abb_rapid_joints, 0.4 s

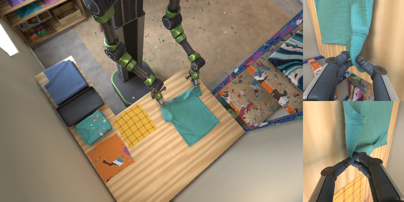R joints -23 -2 74 -1 -70 15, 491 -75 50, 66 9 -74, 74 10 67, 0, tips 0 -6 145, 12 4 147, -12 0 146. L joints 6 -2 74 1 -70 -15, 515 240 48, 66 -10 -74, -73 11 -67, 0, tips 0 8 145, 12 -3 148, -12 -1 146. Torso joints 836. Base. Camera 709 -445 1399, -20 22 -95, 57 82 7
T_ROB_R: MoveAbsJ [-22.9,-1.8,74.0,-0.6,-70.4,15.5], vmax, fine, tool0;
T_ROB_R: g_MoveTo 0.0;
T_ROB_R: Set_thumb [0.0,-6.3,144.9];
T_ROB_R: Set_index [11.5,3.9,147.3];
T_ROB_R: Set_middle [-11.5,0.0,145.9];
T_ROB_L: MoveAbsJ [5.9,-2.0,73.8,0.8,-69.6,-14.7], vmax, fine, tool0;
T_ROB_L: g_MoveTo 0.0;
T_ROB_L: Set_thumb [0.0,8.2,145.2];
T_ROB_L: Set_index [11.5,-3.3,148.0];
T_ROB_L: Set_middle [-11.5,-0.8,146.4];
Set_torso [835.6];
Set_base [0.0,0.0,0.0];

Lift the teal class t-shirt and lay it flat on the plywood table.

T_ROB_R: MoveAbsJ [-23.8,-2.9,73.9,0.1,-70.9,16.3], vmax, fine, tool0;
T_ROB_R: Set_thumb [0.0,19.1,129.6];
T_ROB_R: Set_index [11.5,-19.0,134.8];
T_ROB_R: Set_middle [-11.5,-17.9,134.6];
T_ROB_L: MoveAbsJ [5.8,-3.3,74.0,0.1,-70.3,-14.4], vmax, fine, tool0;
T_ROB_L: Set_thumb [0.0,-18.9,129.3];
T_ROB_L: Set_index [11.5,20.6,134.9];
T_ROB_L: Set_middle [-11.5,19.0,135.3];
Set_base [0.1,-0.1,0.0];
